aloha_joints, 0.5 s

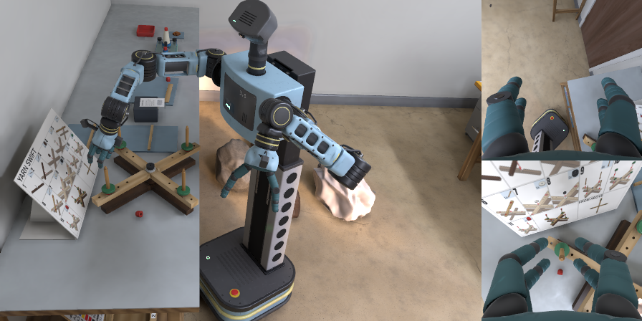R joints 96 18 -94 72 -104 92 10, 596 -117 234, 24 -25 -94, -73 -69 0, 38, tips 19 -27 131, 19 27 131, -19 27 131, -19 -27 131. L joints 136 91 -94 114 -97 110 -23, 402 471 435, 42 24 -88, 73 -67 16, 112, tips 19 66 131, 19 -66 131, -19 -66 131, -19 66 131. Torso joints 752. Base. Camera 932 1110 1196, -48 -63 -61, -83 56 7
[2.371, 1.581, -1.644, 1.988, -1.695, 1.921, -0.405, 1.00, 0.019, 0.066, 0.131, 0.019, -0.066, 0.131, -0.019, -0.066, 0.131, -0.019, 0.066, 0.131, 1.668, 0.311, -1.647, 1.255, -1.814, 1.612, 0.177, 0.34, 0.019, -0.027, 0.131, 0.019, 0.027, 0.131, -0.019, 0.027, 0.131, -0.019, -0.027, 0.131, 0.752, 0.000, 0.000, 0.000]

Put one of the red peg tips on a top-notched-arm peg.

[2.371, 1.580, -1.645, 1.987, -1.695, 1.921, -0.405, 1.00, 0.019, 0.066, 0.131, 0.019, -0.066, 0.131, -0.019, -0.066, 0.131, -0.019, 0.066, 0.131, 1.604, 0.352, -1.579, 1.413, -1.695, 1.642, 0.413, 0.34, 0.019, -0.027, 0.131, 0.019, 0.027, 0.131, -0.019, 0.027, 0.131, -0.019, -0.027, 0.131, 0.752, 0.000, 0.000, 0.000]
